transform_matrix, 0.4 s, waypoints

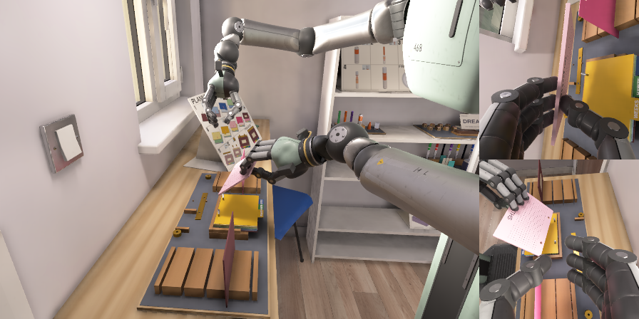R 583 -151 249, 1 71 -71, 100 0 1, 16, tips 0 -18 144, 23 16 146, 0 16 146, -23 16 146. L 489 13 173, 76 -47 -45, -53 -4 -85, 0, tips 0 8 143, 23 -8 146, 0 -7 146, -23 -7 146. Base. Camera 473 642 455, 7 -92 -38, -100 -7 0
right matrix: -0.003 1.000 0.006 0.583 0.706 -0.002 0.709 -0.151 0.709 0.007 -0.706 0.249; gripper: 0.016; thumb: 0.000 -0.018 0.144; index: 0.023 0.016 0.146; middle: 0.000 0.016 0.146; ring: -0.023 0.016 0.146
left matrix: -0.377 -0.529 0.761 0.489 -0.883 -0.044 -0.468 0.013 0.281 -0.848 -0.450 0.173; gripper: 0.000; thumb: 0.000 0.008 0.143; index: 0.023 -0.008 0.146; middle: 0.000 -0.007 0.146; ring: -0.023 -0.007 0.146
base: 0.000 0.000 0.000

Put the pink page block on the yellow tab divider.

right matrix: -0.006 1.000 0.009 0.583 0.707 -0.003 0.707 -0.151 0.707 0.010 -0.707 0.248
left matrix: -0.307 -0.255 0.917 0.475 -0.943 -0.046 -0.328 0.003 0.126 -0.966 -0.227 0.130; gripper: 0.001; thumb: 0.000 -0.018 0.127; index: 0.023 0.007 0.139; middle: 0.000 0.009 0.138; ring: -0.023 0.010 0.138
